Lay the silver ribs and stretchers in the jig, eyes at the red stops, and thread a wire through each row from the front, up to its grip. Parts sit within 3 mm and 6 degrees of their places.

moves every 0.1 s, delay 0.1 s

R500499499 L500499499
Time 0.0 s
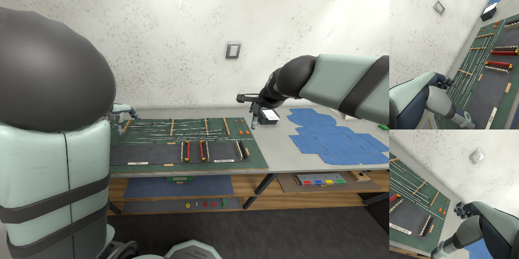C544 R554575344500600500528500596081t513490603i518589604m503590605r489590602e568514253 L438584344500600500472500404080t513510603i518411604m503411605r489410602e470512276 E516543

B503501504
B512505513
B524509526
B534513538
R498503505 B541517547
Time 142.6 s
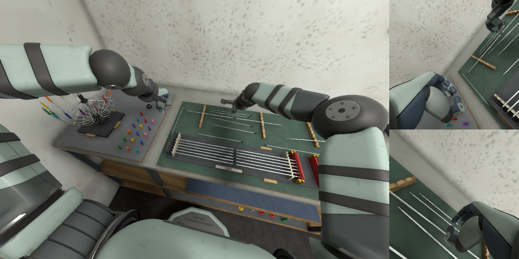C552 R551623374487599502532503595003t515528591i515551592m505537562r491534555e571546289 L471588345501600501479501402002t514471591i515449592m505463562r492466555e412521282 E512552

R500503498
R500507498501501500500
R500512499
R500515499501501499500
R500515498
R500513498
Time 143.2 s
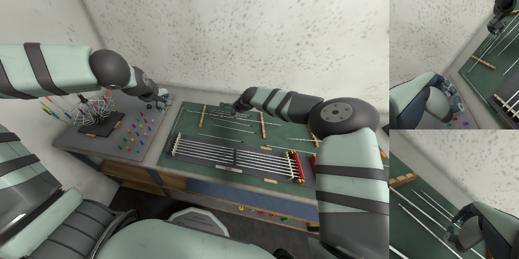C552 R551629374488599503534502594003t515528591i515551592m505537562r491534555e570548290 L471588345501600501479501402002t514471591i515449592m505463562r492466555e413521282 E512552

R500509499
R500506499
R500503499
hold
hold
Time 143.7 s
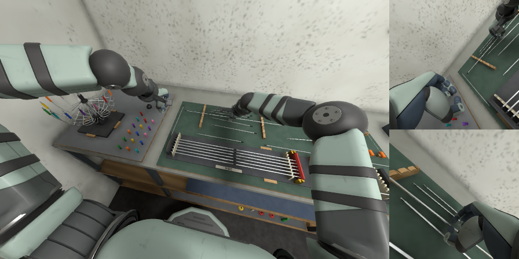C552 R550634374488599503534501594003t515528591i515551592m505537562r491534555e570551291 L471588345501600501479501402002t514471591i515449592m505463562r492466555e413521282 E512552

Rt500503500i500498500
Rt500506500i501495500
Ri501495500
Rt500504500i501495500
Rt500504499i500495499
Rt500500499i500499499
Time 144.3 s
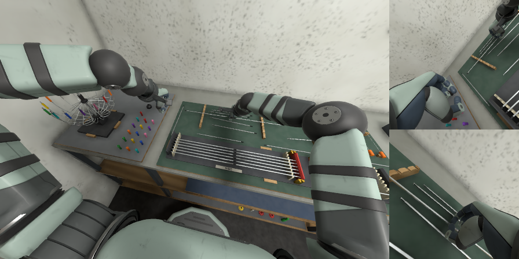C552 R550634374488599503534501594000t515533591i516546592m505537562r491534555e570551291 L471588345501600501479501402002t514471591i515449592m505463562r492466555e413521282 E512552

Ri500499498m500500499r500500499
Rm500500498r500500498
Rt500502499i500497499
Ri500498500m500500498r500500498
R501496499
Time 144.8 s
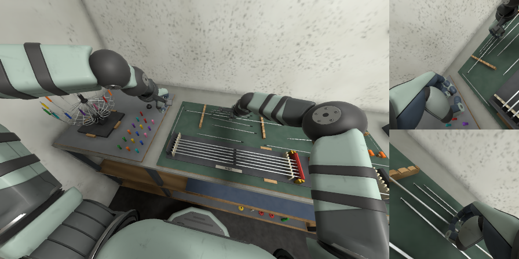C552 R550634374488599503534501594000t514533590i516545591m506537561r491534554e570551291 L471588345501600501479501402002t514471591i515449592m505463562r492466555e413521282 E512552

R501492499
R500487499499500500500m500500499
R500482499497500501500
R500475499496500501500
R501469499495499501500
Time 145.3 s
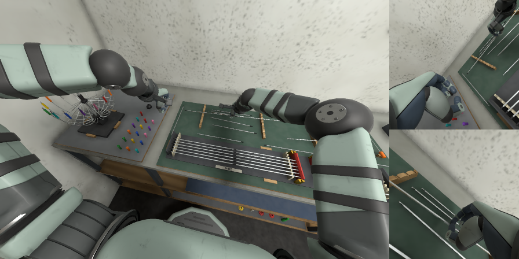C552 R550630374488599502534503594000t514533591i516545592m506537559r491534552e570548290 L471588345501600501479501402002t514471591i515449592m505463562r492466555e412521282 E512552

R501466498494499501500
R500466494494500501500
R497475480495500501500
R493486465496500501500
R492494455497500501500e522482483
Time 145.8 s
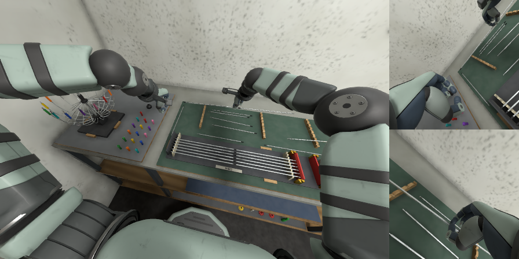C552 R550613372486599492533513593000t514533591i516545592m506537559r491534552e568539286 L471588345501600501479501402002t514471591i515449592m505463562r492466555e413521282 E512552

R492499452497500502500e523485483
R492502452497500502500e519486483
R491502453497499501500e516488483
R490501454e514490484
R492501456498500501500
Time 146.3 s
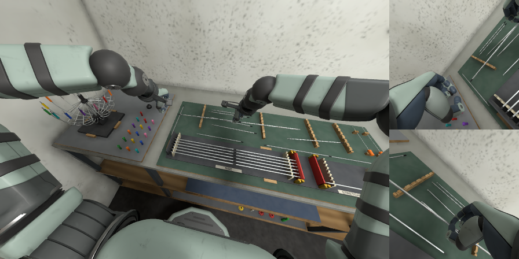C552 R545612348483598486533519593000t514533591i516545592m506537559r491534552e579530276 L471588345501600501479501402002t514471591i515449592m505463562r492466555e412521282 E512552

R493501462497500501500
R495501469
R496500479
R498500488
R499500494499500500500
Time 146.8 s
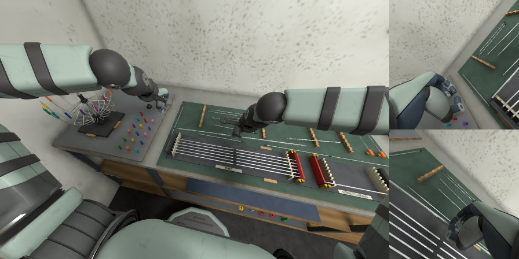C552 R541612327483597483532522592000t514533591i516545592m506537559r491534552e583525270 L471588345501600501479501402002t514471591i515449592m505463562r492466555e413521282 E512552

hold
hold
hold
R500502499
R500505499501500501500
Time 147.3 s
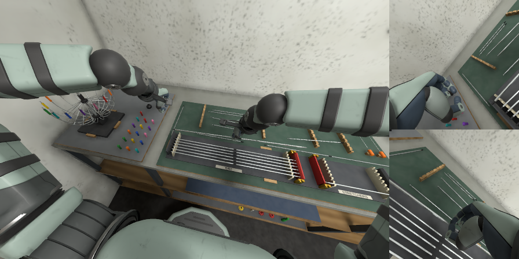C552 R541612326483597482532523592000t514533591i516545592m506537559r491534552e583525269 L471588345501600501479501402002t514471591i515449592m505463562r492466555e413521282 E512552

R500510499503501501500
R500514500504501500500
R500518500504501500500
R500520499504502500500
R500518499504502500500
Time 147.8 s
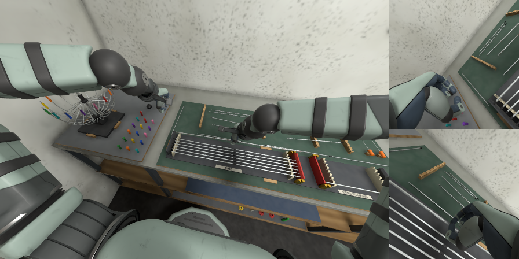C552 R541620326482598488534518592000t514533591i516545592m506537559r491534552e583528272 L471588345501600501479501402002t514471591i515449592m505463562r492466555e413521282 E512552

R500516499503501500500
R500512499
R500510499
R500508499
R500506499
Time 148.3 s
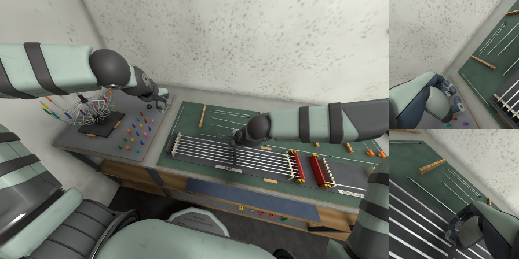C552 R540628326482598491535515593000t514533591i516545592m506537559r491534552e582532276 L471588345501600501479501402002t514471591i515449592m505463562r492466555e413521282 E512552

hold
hold
Rt500501500i500499500
Rt500499500i500501500
hold
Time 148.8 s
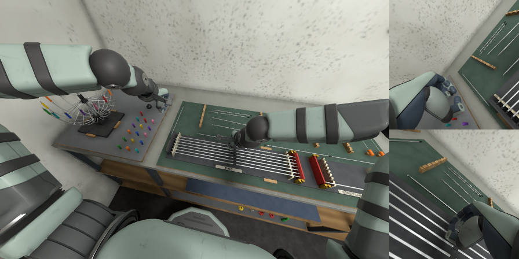C552 R540629326482598491535515593000t514533591i516545592m506537559r491534552e582533277 L471588345501600501479501402002t514471591i515449592m505463562r492466555e413521282 E512552

Rt500498500i500502500
Rt500495500i499505500m500500502r500500501
Rt500496500r500500502
hold
Rm500500502r500500502
